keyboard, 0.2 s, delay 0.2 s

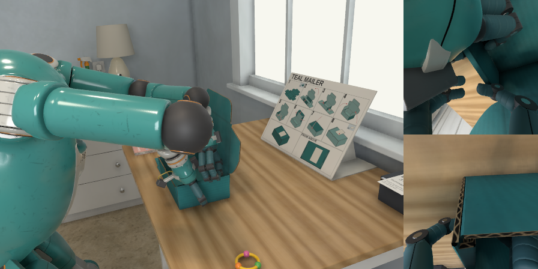R -36 511 843, 36 92 14, -33 -2 94, 17, tips 0 -18 130, 12 16 131, -12 16 130. L 11 444 829, 18 91 -38, 32 31 89, 17, tips 0 18 127, 12 -16 131, -12 -17 131. Base. Camera 524, -2 34 94, 100 7 0

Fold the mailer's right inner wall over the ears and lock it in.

L> a1 w2 z13 thumb 0 -1 1
